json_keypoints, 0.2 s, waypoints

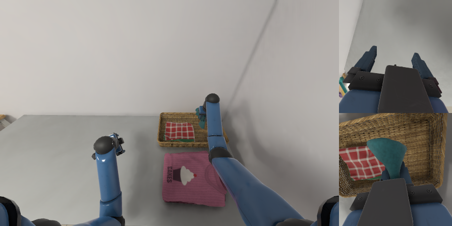R 731 -251 1004, 33 0 -94, 0 -100 0, 24. L 503 308 995, 55 15 -82, -70 -45 -55, 94. Base. Head 0 42. Camera 114 0 1600, 74 0 -67, 0 -100 0
{"right": {"points": [691.6, -251.6, 1116.9, 730.9, -229.5, 1003.6, 731.0, -273.0, 1003.4]}, "left": {"points": [437.1, 289.7, 1093.5, 463.5, 282.3, 963.5, 543.2, 333.8, 1026.7]}, "base": [0.0, 0.0, 0.000], "head": [-0.001, 0.733]}

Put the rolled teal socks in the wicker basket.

{"right": {"points": [692.1, -248.3, 1104.2, 729.6, -227.4, 990.2, 729.2, -269.1, 990.1]}, "left": {"points": [437.0, 289.8, 1093.5, 463.4, 282.4, 963.5, 543.0, 333.9, 1026.7]}}
